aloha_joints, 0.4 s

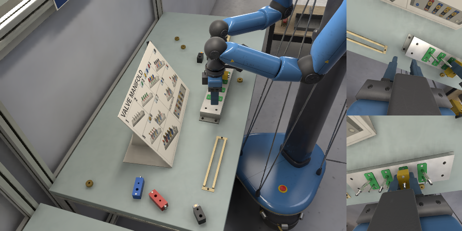R joints -4 -21 121 0 -100 47, 304 -202 77, 0 0 -100, -69 -72 0, 28. L joints -35 12 99 0 -110 4, 427 -24 141, 0 0 -100, -50 -86 0, 38. Torso joints 831. Base. Camera 866 688 953, -24 -64 -73, -90 43 -9
[-0.605, 0.205, 1.725, -0.002, -1.927, 0.077, 0.40, -0.067, -0.368, 2.110, -0.005, -1.741, 0.827, 0.30, 0.831, 0.000, 0.000, 0.000]

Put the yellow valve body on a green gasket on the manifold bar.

[-0.605, 0.205, 1.725, -0.002, -1.927, 0.077, 0.40, -0.066, -0.369, 2.041, -0.005, -1.669, 0.826, 0.00, 0.831, 0.000, 0.000, 0.000]
